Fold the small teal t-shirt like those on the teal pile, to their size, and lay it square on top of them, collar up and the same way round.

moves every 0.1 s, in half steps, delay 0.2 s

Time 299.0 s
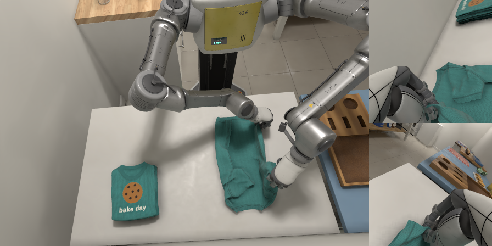C563 R564726360503600500600497508000t519549632i526561635m505560635r489556632e457640350 L564703296508599510560488579000t519450631i525437636m507440635r489445631e626607371

R483492515501500482500t505535478 L461512507496500504500t504467480e479510486
R481494513502500480500t505535478 L451516506494500504500t504467480e475518482
R479496510502500480500t505535478 L450520504494500505500t504467480e477526482
R479498508502500480500t505535478 L452522504496500506500t504467480
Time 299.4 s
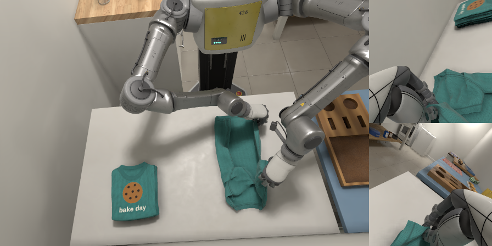C563 R561724363515599501599485509000t519550632i527561635m507561635r489555632e449646351 L557705297506600507560491579000t519450631i525437636m507440635r489445631e623607370

R481500507502500480500t505535478 L456524502496500506500t504467480
R482504505503500482500t505535478 L458526501494500505500t504467480
R484506503503500482500t505535478 L462530499494500504500t504467480
R484508501501500484500t505535478 L466534499496500504500t504467480
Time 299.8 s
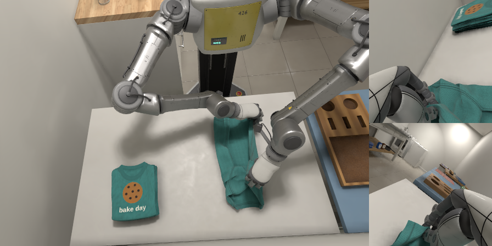C563 R557724364531595502595469508000t519550632i527561635m507561635r489555632e434659358 L545711297502600502560497580000t519450631i525437636m507440635r489445631e620616365

R484508501501500484500t505535478 L470534502t504467480
R486508501501500486500t505535478 L476532500498500502500t504467480
R488510503501500488500t505535478 L480532500t504467480
R490510503501500492500t505535478 L484528499t504467480
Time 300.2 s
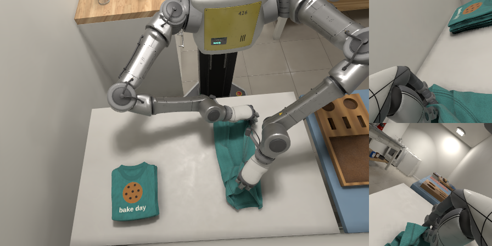C563 R554726364541591503591459508000t519550632i527561635m507561635r489555632e428665362 L539718296501600501560499580000t519450631i525437636m507440635r489445631e618624363

R494508502500500494500t505535478 L488524501t504467480
R496506502500500494500t505535478 L494516502t504467480
R498506502t505535478 L498512502t504467480
Rt505535478 L500506502t504467480
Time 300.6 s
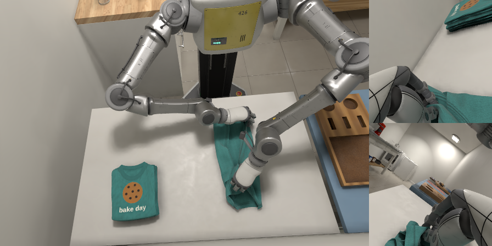C563 R552728364547588504588453508000t519550632i527561635m507561635r489555632e424671367 L535725296501600500560499580000t519450631i525437636m507440635r489445631e615632360

Rt505535478 Lt504467480
Rt505535478 Lt504467480
Rt505535478 Lt504467480
Rt505535478 Lt504467480
Rt505535478 Lt504467480
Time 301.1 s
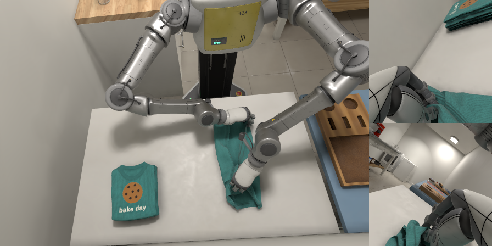C563 R552728364547588504588453508000t519550632i527561635m507561635r489555632e423671367 L535726296501600500560500580000t519450631i525437636m507440635r489445631e615633360

Rt505535478 Lt504467480
Rt505535478 L502500502t504467480
R504498504t505535478 Lt504467480
Rt505535478 Lt504467480
R502500502t505535478 Lt504467480
Rt505535478 L502498504t504467480
Rt505535478 Lt504467480
Rt505535478 L502498502t504467480
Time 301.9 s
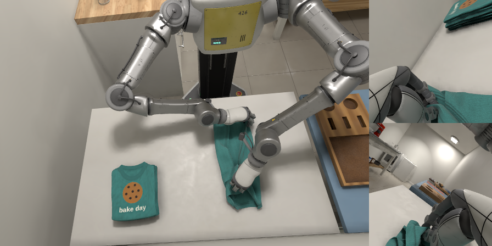C563 R552728364547588504588453508000t519550632i527561635m507561635r489555632e424672367 L535726296501600500560500580000t519450631i525437636m507440635r489445631e616633360

R502496502t505535478 L504492502t504467480
R504496502t505535478 L508486503t504467480
R506494502500500504500t505535478 L516478503t504467480e504478504
R506492502500500506500t505535478 L522472504500502500500t504467480e507470507
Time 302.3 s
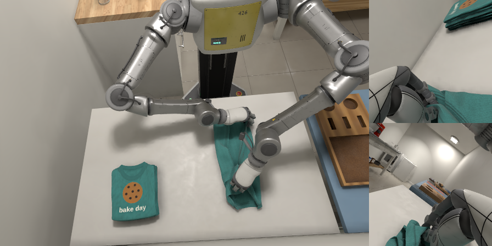C563 R552728364547588504588453508000t519550632i527561635m507561635r489555632e424672367 L536725296501600500560500580000t519450631i525437636m507440635r489445631e616632360

R508488505500502506500t505535478 L530464502t504467480e511466509
R510488505499502508500t505535478 L534462503t504467480e517462513
R512490503499500508500t505535478 L540462505500500502500t504467480e523464516
R512492503499500508500t505535478 L546466506t504467480e523466516
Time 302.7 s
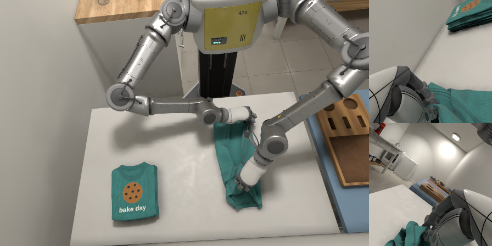C563 R554726364543590503590456507000t519550632i527561635m507561635r489555632e426669364 L541719296500600500561500579000t519450631i525437636m507440635r489445631e620624363

R514496503499500510500t505535478 L552474504t504467480
R516496503499500510500t505535478 L558478505t504467480
R516498503499500510500t505535478 L566482505t504467480
R514498503497500508500t505535478 L568482505t504467480
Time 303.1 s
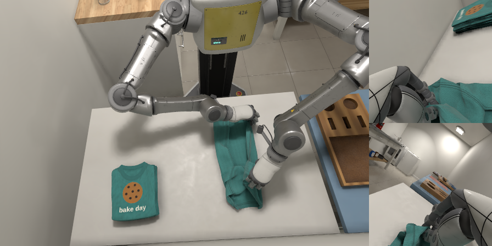C563 R556725364537593503593463507000t519550632i527561635m507561635r489555632e431665361 L551712296500600500561500579000t519450631i525437636m507440635r489445631e628618367

R514498503497500508500t505535478 L562484505t504467480
R510498505500500506500t505535478 L550488504t504467480e511476515
R506498504500500504500t505535478 L528496504t504467480e498484506
Rt505535478 L504500502t504467480
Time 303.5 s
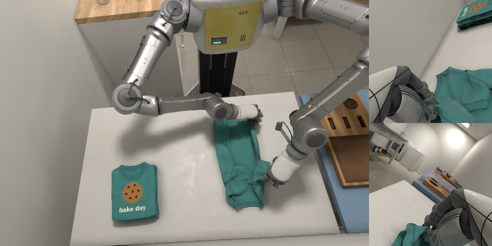C563 R559725364532595502594468508000t519550632i527561635m507561635r489555632e435663358 L564709297499600500561501579000t519450631i525437636m507440635r489445631e634614372

R494496502500500496500t505535478 L476506500t504467480
R490496501501500492500t505535478 L458512499t504467480
R488498501501500492500t505535478 L452516500t504467480
R488500501501500490500t505535478 L454518500t504467480
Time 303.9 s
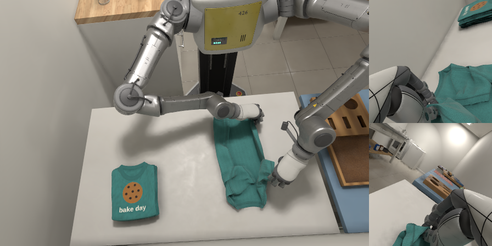C563 R559725364531595502595469508000t519550632i527561635m507561635r489555632e435662358 L565709297499600500561500579000t519450631i525437636m507440635r489445631e634613372

R488502501501500488500t505535478 L460522499t504467480
R490504501501500488500t505535478 L462526501t504467480
R490506501501500488500t505535478 L470530502t504467480
R490508501501500490500t505535478 L476528500t504467480
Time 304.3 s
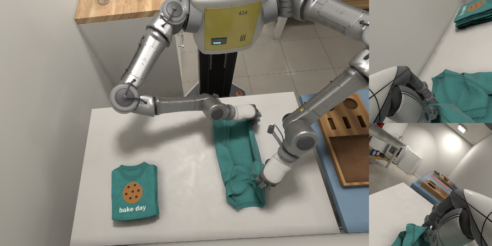C563 R557725364538592503592462507000t519550632i527561635m507561635r489555632e430666361 L556714296500600500561500579000t519450631i525436636m507440635r489445631e629619368

R492506501501500492500t505535478 L480530502t504467480
R496504502501500492500t505535478 L484528503t504467480
R498506502t505535478 L490526503t504467480
R500504502500500496500t505535478 L494522504t504467480
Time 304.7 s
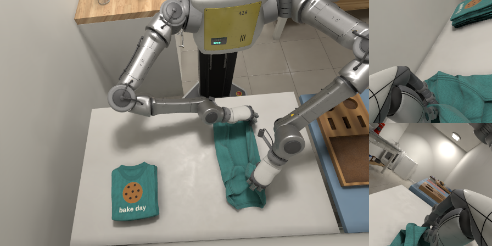C563 R555727364546589504589454507000t519550632i527561635m507561635r489555632e425672366 L549721296500600500561500579000t519450631i525436636m507440635r489445631e626628364

R500504502t505535478 L496514502t504467480
Rt505535478 L500508502t504467480
Rt505535478 Lt504467480
Rt505535478 Lt504467480
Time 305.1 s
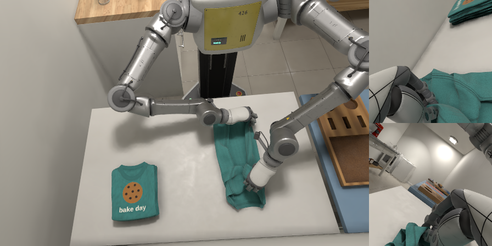C563 R554728364548588504587452507000t519550632i527561635m507561635r489555632e425674367 L548726296500600500561500579000t519450631i525436636m507440635r489445631e625632363

Rt505535478 L500498502t504467480
Rt505535478 Lt504467480
Rt505535478 Lt504467480
Rt505535478 L506494502t504467480
Rt505535478 L510486503500498500500t504467480
Rt505535478 L518478503500496500500t504467480e504480504
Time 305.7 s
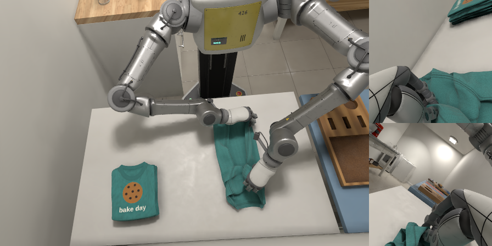C563 R554728364548588504587452507000t519550632i527561635m507561635r489555632e425674367 L548726296500600500561500579000t519450631i525436636m507440635r489445631e626632363

Rt505535478 L524472504500494500500t504467480e507476507
Rt505535478 L532470505500492500500t504467480e515474511
Rt505535478 L540470503500490498500t504467480
Rt505535478 L546476502500488498500t504467480
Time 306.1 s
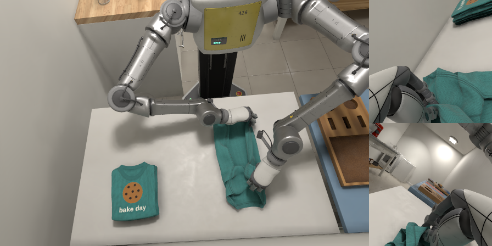C563 R554728364548588504587452507000t519550632i527561635m507561635r489555632e425674367 L552721296500600500558500582000t519450631i525436636m507440635r489445631e629627366

Rt505535478 L548484502500486500500t504467480
Rt505535478 L550496504500486500500t504467480
Rt505535478 L552508504500486500500t504467480
Rt505535478 L554516502500486500500t504467480
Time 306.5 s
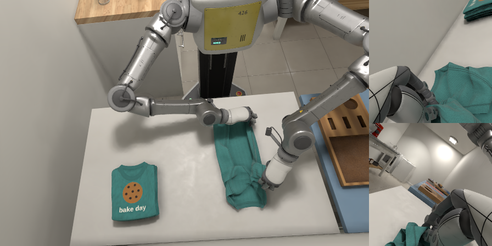C563 R554728364548588504587452507000t519550632i527561635m507561635r489555632e425674367 L562717296500600500550500587000t519450631i525437636m507440635r489445631e636625369

Rt505535478 L554520502500484500500t504466480
Rt505535478 L544522504500484500500t504466480e519520508
Rt505535478 L536520503500482498500t504466479
Rt505535478 L524518504500482498500t504466479i495529486m499514493r500501500
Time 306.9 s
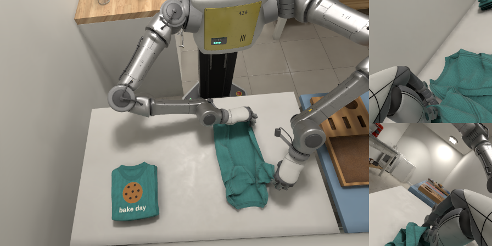C563 R555728364548588504587452507000t519550632i527561635m507561635r489555632e425674367 L574721296500600500539500592000t519450631i525436636m507440635r489445631e643629373

Rt505535478 L514514503498482500500t504466479
Rt505535478 L500500504t504466479
Rt505535478 L486482503500496500500t504466479
Rt505535478 L472472502t504466479
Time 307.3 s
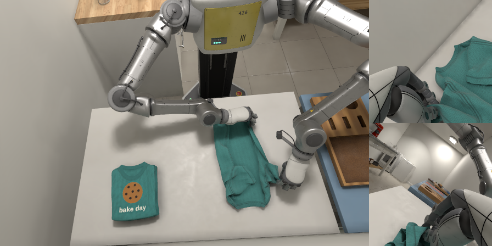C563 R554728364548588504587452507000t519550632i527561635m507561635r489556632e425674367 L578725296500600500527500596000t519450631i526436636m507439635r489446631e645633373

Rt505535478 L462468501t504466479
Rt505535478 L460474501t504466479
Rt505535478 L460480501t504466479
Rt505535478 L462486499t504466479
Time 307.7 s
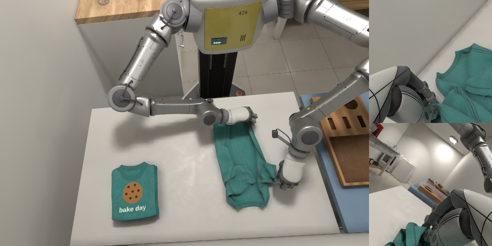C563 R554728364548588504587452507000t519550632i527561635m507561635r489556632e425674367 L572719296500600500526500596000t519450631i526436636m507439635r489446631e641629371

Rt505535478 L460490499t504466479e467494483
Rt505535478 L462496499t504466479e467498483
Rt505535478 L462504501t504466479e469506483
Rt505535478 L464510499t504466479
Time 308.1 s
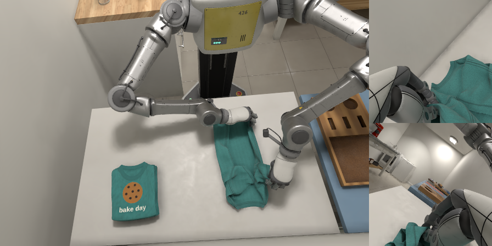C563 R555728364548588504587452507000t519550632i527561635m507561635r489555632e425674367 L563717296500600500527500596000t519450631i526436636m507439635r489446631e635628368

Rt505535478 L466514499t504466479
Rt505535478 L472518502t504466479
Rt505535478 L478518502t504466479
Rt505535478 L482518503t504466479
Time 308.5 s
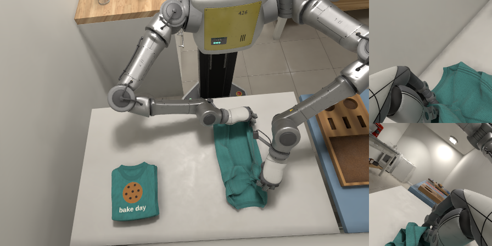C563 R554728364548588504587452507000t519550632i527561635m507561635r489555632e425674367 L555720295501600500527500596000t519450631i526436636m507439635r489446631e629631365

Rt505535478 L486518501t504466479
Rt505535478 L490518501t504466479
Rt505535478 L492514501t504466479
Rt505535478 L496510502t504466479
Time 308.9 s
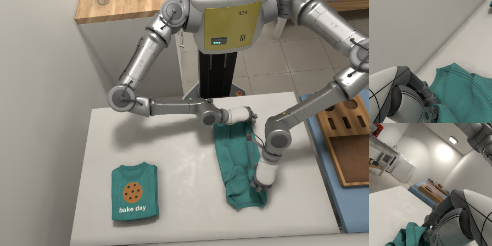C563 R554728364548588504587452507000t519550632i527561635m507561635r489555632e425674367 L551724295501600500527500596000t519450631i526436636m507439635r489446631e626635363

Rt505535478 L500506504t504466479
Rt505535478 Lt504466479
Rt505535478 Lt504466479
Rt505535478 L500498502t504466479
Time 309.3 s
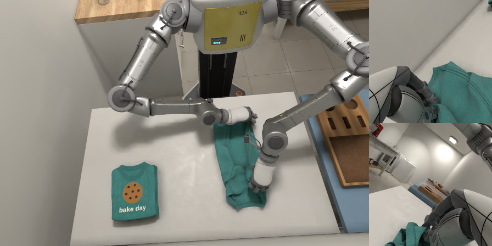C563 R554728364548588504587452507000t519550632i527561635m507561635r489555632e425674367 L551727295501600500527500596000t519450631i526436636m507439635r489446631e626637363

Rt505535478 Lt504466479
Rt504535479 Lt504467480i494528487
Rt502525487i495481492m498491496r500503500 L500502502t502477487i496521490m499509495r500497500
Rt500507497i497491497m499496498r500504500 L500504502t500494498i497511496m499504498r500495500
Rt498489502i498502500m500503500r500509500 Lt498512503i498500499m499497500r500490500
Rt497483502i498507499m500508500r500509499 Lt497518503i498495499m500492500r500488500
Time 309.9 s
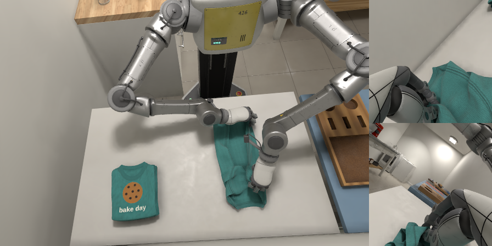C563 R554728364548588504587452507000t519549632i527561636m507561635r489556632e425674367 L550727295501600500527500596000t519450631i527437636m507439635r489445631e626637363

Rt496478502i499512499m500513500r500510499 Lt496522502i499490499m500488500r500487500
Rt498485501i500511500m500511500r500511500 Lt496522500i500488500m500489500r500489500
Rt499494500m500505500 Lt497517499i500493500
Ri500501501 Lt499507500m500498500
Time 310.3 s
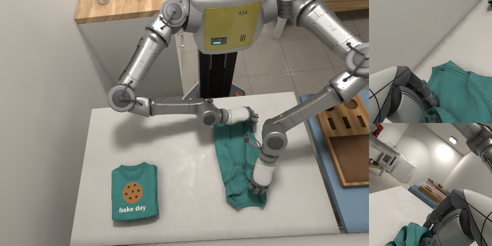C563 R554728364548588504587452507020t516533634i524568635m506569635r489567631e425674367 L550727295500600500527500596019t516467634i524432635m507431635r489431631e626638363

Rt500501500r500501500 Lt501496500
Lt501488499i500503499m500502499r500502500
Lt502476495i499509498m500505498r500505500
Lt503469491i499515496m500509497
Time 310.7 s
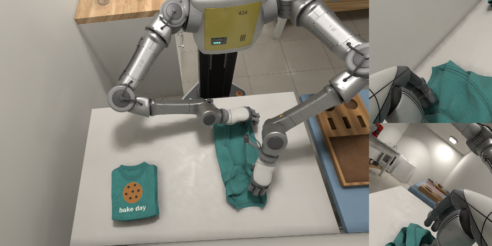C563 R554728364548588504587452507031t515527634i525574636m506574635r489575631e425674367 L550727295500600500527500596037t514478634i524425635m507425635r489425631e626638363

Lt502476492i499513497r500503500
Lt499493498i500505499m500505500r500504500
Lt498503502i500501500m500501501r500505500
Lt497506503i500500501r500505500
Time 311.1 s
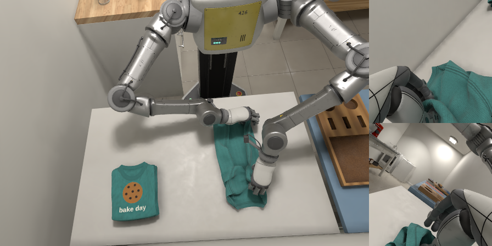C563 R554728364548588504587452507030t515527634i525573636m506574635r489575631e425674367 L550727295500600500527500596002t519452628i524436632m507433632r489430631e626638363

Lt498507503m500500501r500504500
Lt498507503i500499501
Lt498505502m500500501r500502500
Lt499504502i501498501
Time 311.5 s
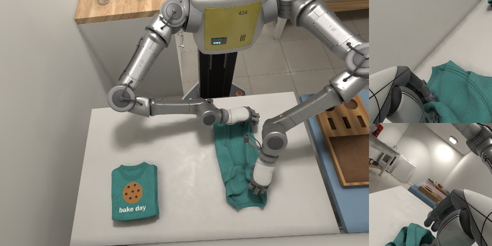C563 R554728364548588504587452507030t515527634i525573636m506574635r489575631e425674367 L550727295500600500527500596008t517459631i524436634m507434634r489436631e626638363

hold
R496500502 L500494502t499505501i501496501m500497501r500496501
R492500501 L500486502t498509501i500491501m500491501r500489501
R486502501 L498478502t498512500i500489500m500489500r500489500
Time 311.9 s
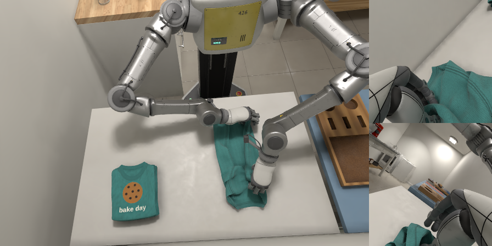C563 R554728364548588504587452507030t515527634i525573636m506574635r489575631e425674367 L550727295500600500527500596015t516465634i525433635m507433635r489436631e626638363

R480502500 L498472502i500492500m500492500r500489499e492478499
R472500500 L500466502m500496500e496474502
R468500499 L502458502r500496500e500470504
R466498499498500502500 L508454505500506500500e507466509
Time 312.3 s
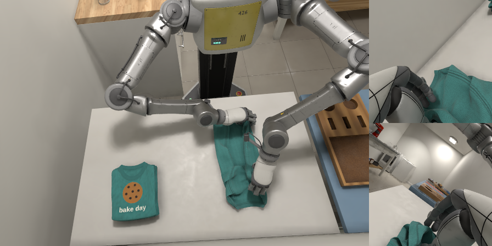C563 R550728363548588504587452507030t515528634i525573636m506574635r489575631e421671368 L550721295500600500527500596037t514476634i525422635m507422635r489423631e626633363

R464494499498500504500 L515450509500514502500e515460513
R462490499499500508500 L527454516500522500500e528460520
R462482499501500510500 L536456521500528500500e538460527
R454474496501500512500 L546464530500530500500e542460531
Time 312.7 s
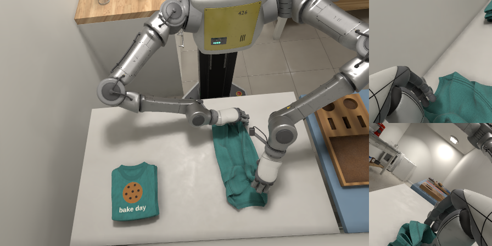C563 R541727363546589503589454507030t515528634i525573636m506574635r489575631e416664371 L553712297500600499536500593038t514477634i525422635m507422635r489421631e630624367

R448466496499502516500 L551472538502532500500
R441454491498504520500 L558476549502534500500
R435448489498506522500 L561478559500536500500
R433444487500508522500 L563482567500536500500
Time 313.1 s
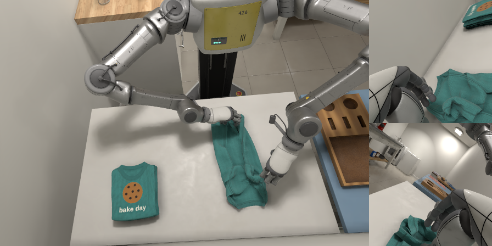C563 R531722362538593502592462506030t515528634i525573636m506574635r489575631e413650372 L562706303500600500555500584038t514477634i525422635m507422635r489421631e638617373

R433448487500508522500 L561488569502534500500
R433456485500508522500 L555494569502532500500e519450544
R437466483500508520500 L545498564502530500500e521468538
R449476482501508516500 L534500555502524498500e522486530
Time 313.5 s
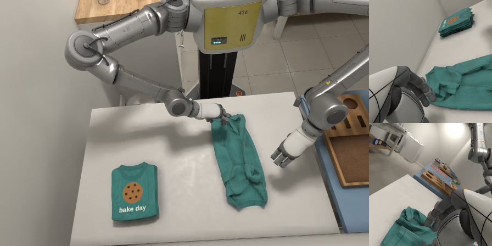C563 R513710358521598499598479500030t515528634i525573636m506574635r489575631e412614379 L577702319499600499577501564038t514477634i525422635m507422635r489421631e651605387

R461480483501506514500e517452513 L524500546502518498500
R465484485501504512500e499486512 L521502544502516498500
R457488483501504512500e489494515 L520502548502518498500
R450486478501508514500e486494519 L523500560502522498500
